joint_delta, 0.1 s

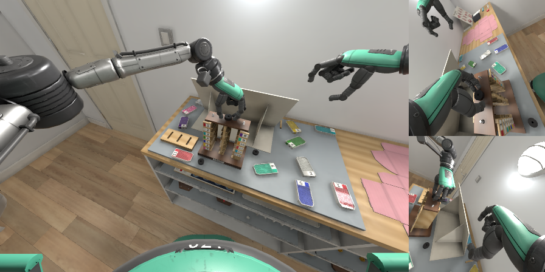R joints 96 93 -81 109 121 -50 -31, 469 -339 340, 28 22 -93, 72 60 35, 41, tips 15 9 117, 15 86 118, 6 44 75, -10 40 66, -22 39 59. L joints 95 18 -90 78 114 -61 -38, 483 -84 231, 0 1 -100, 4 100 1, 32, tips 15 -23 124, 24 -70 125, 6 -71 125, -10 -40 66, -21 -40 59. Torso joints 334. Base. Head 0 45. Camera 101 1 540, 67 0 -74, 0 -100 0

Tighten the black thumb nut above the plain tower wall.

R498500498499500502498501t500499500i500500500m500500500r500500500l500500499 L579538402618390637837501t500499500i500501500m500499500r500500500l500500500 T501 B500500500
